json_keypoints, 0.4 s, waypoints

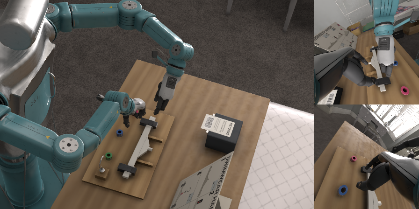R 481 100 69, 0 -1 -100, 46 89 -1, 32, tips 16 14 125, 15 79 125, 7 44 74. L 553 131 148, -31 -7 -95, -27 96 1, 32, tips 15 -14 124, 15 -79 125, 7 -44 74. Base. Camera 848 -1117 1584, -15 65 -74, 95 29 6
{"right": {"points": [480.9, 100.3, 189.3, 468.6, 76.5, 69.4, 492.8, 123.0, 69.2], "thumb": [15.6, 13.8, 124.6], "index": [15.5, 78.6, 125.4], "middle": [6.6, 43.8, 74.1]}, "left": {"points": [590.1, 140.0, 261.9, 546.5, 156.4, 148.3, 560.5, 105.8, 147.7], "thumb": [15.0, -14.1, 124.4], "index": [15.3, -79.3, 125.5], "middle": [6.6, -43.9, 73.9]}, "base": [0.0, 0.0, 0.000]}

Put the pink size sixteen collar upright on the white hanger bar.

{"right": {"points": [458.1, 182.3, 175.7, 453.7, 156.4, 55.7, 462.1, 208.2, 55.7], "thumb": [15.7, 13.6, 124.6], "index": [15.5, 78.8, 125.5], "middle": [6.7, 43.8, 74.2]}, "left": {"points": [604.4, 128.5, 169.3, 557.4, 155.5, 59.2, 556.9, 103.4, 58.9], "thumb": [14.8, -14.0, 124.4], "index": [15.3, -78.3, 125.5], "middle": [6.6, -43.9, 74.1]}, "base": [-0.1, 0.0, 0.000]}
